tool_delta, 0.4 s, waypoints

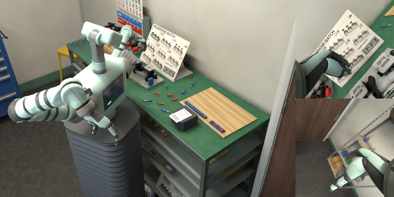R -184 779 812, 0 100 0, 88 0 -47, 81, tips 13 -10 103, 18 89 104, 3 90 105. L -82 1081 1993, 5 100 4, -84 6 -53, 3, tips 12 -32 105, 20 -49 105, 6 -46 105. Base. Camera 1284, -3 60 80, 100 4 0

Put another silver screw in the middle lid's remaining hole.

L425531541500498489498t500498499i500501500m500500500 B500500500
